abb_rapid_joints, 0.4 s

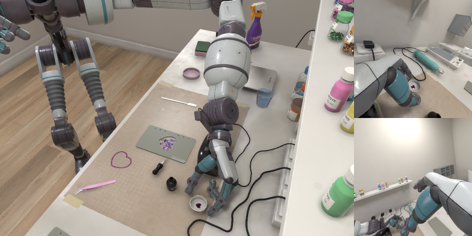R joints 96 35 -22 139 -128 85 -97, 614 -26 440, 29 76 -58, 92 -7 38, 119, tips 21 -14 152, 30 130 154, 6 130 155. L joints -46 119 57 95 47 -9 110, 878 300 25, 25 -70 -67, -94 -33 0, 39, tips 21 -17 153, 21 -99 155, 8 -54 93. Torso joints 286. Camera 1212 105 700, -67 25 -69, 35 94 0
T_ROB_R: MoveAbsJ [95.6,34.8,-21.7,138.9,-128.0,84.6,-97.1], vmax, fine, tool0;
T_ROB_R: g_MoveTo 119.0;
T_ROB_R: Set_thumb [21.3,-13.5,151.9];
T_ROB_R: Set_index [30.0,129.6,153.6];
T_ROB_R: Set_middle [5.7,130.2,154.5];
T_ROB_L: MoveAbsJ [-45.7,119.0,56.8,95.4,47.4,-9.1,109.8], vmax, fine, tool0;
T_ROB_L: g_MoveTo 39.4;
T_ROB_L: Set_thumb [21.1,-16.6,153.5];
T_ROB_L: Set_index [21.3,-99.0,154.8];
T_ROB_L: Set_middle [8.1,-54.0,92.9];
Set_torso [286.0];

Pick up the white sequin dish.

T_ROB_L: MoveAbsJ [-47.4,119.0,58.1,95.0,46.2,-9.0,110.2], vmax, fine, tool0;
T_ROB_L: g_MoveTo 40.0;
T_ROB_L: Set_thumb [21.2,-16.6,153.5];
T_ROB_L: Set_index [20.8,-99.3,154.7];
T_ROB_L: Set_middle [8.1,-53.9,92.9];
